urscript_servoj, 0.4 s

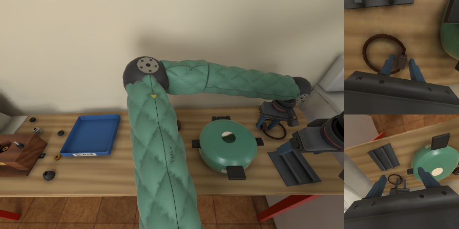R joints 137 35 -107 140 109 -72 98, 462 -45 187, 26 0 -97, 0 100 0, 85. L joints 109 17 -108 106 102 -81 73, 671 -86 24, 2 12 -99, 20 97 13, 40. Torso joints 453. Camera 243 274 601, 67 6 -74, 1 -100 -7
servoj([2.3950, 0.6125, -1.8643, 2.4428, 1.9036, -1.2621, 1.7087]) # right
rq_move(58) # right
servoj([1.9084, 0.2944, -1.8838, 1.8505, 1.7889, -1.4084, 1.2727]) # left
rq_move(161) # left
set_torso([0.453])

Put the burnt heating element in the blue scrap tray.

servoj([1.9087, 0.2960, -1.8838, 1.8523, 1.7846, -1.4049, 1.2742]) # left
rq_move(254) # left
